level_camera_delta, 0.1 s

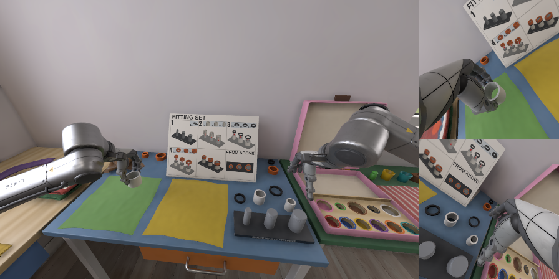R 297 365 386, 0 100 0, 9 0 100, 104, tips 9 -10 133, 25 112 135, 7 113 135, -11 113 131. L -289 391 444, 0 100 -1, -9 0 -100, 41, tips 14 -21 134, 26 -79 135, 7 -77 135, -11 -47 60. Base. Head 5 28. Camera 1266, 0 47 88, 100 0 0

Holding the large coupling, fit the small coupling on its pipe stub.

R500498497500500500500 L500498497500500500485t500478495i498513497m500508498r500500500 B500500500
